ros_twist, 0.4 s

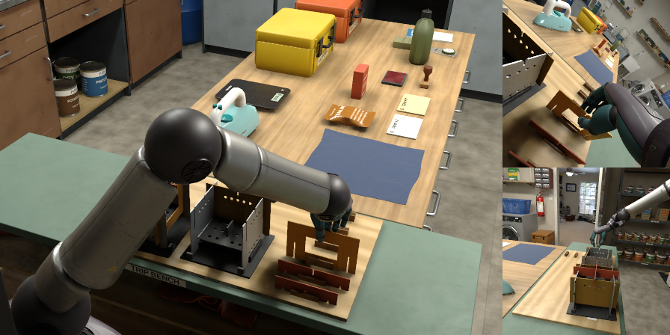R 576 -232 104, 15 3 -99, 95 29 15, 14, tips 15 32 125, 21 62 126, 4 62 125, -12 61 122, -28 65 109. Base. Camera -379 -576 886, 75 40 -53, 49 -87 2

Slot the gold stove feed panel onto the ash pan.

twist: {linear: {x: 0.000, y: 0.000, z: -0.007}, angular: {x: 0.00, y: 0.01, z: 0.00}}
gripper: {position: 0.000}
thumb: {thumb_x: 0.000, thumb_y: 0.015, thumb_z: 0.000}
index: {index_x: 0.000, index_y: -0.020, index_z: 0.000}
middle: {middle_x: 0.000, middle_y: -0.016, middle_z: 0.000}
ring: {ring_x: 0.000, ring_y: -0.019, ring_z: 0.000}
little: {little_x: 0.000, little_y: -0.019, little_z: 0.000}
cmd_vel: {linear: {x: 0.000, y: 0.000}, angular: {z: 0.000}}
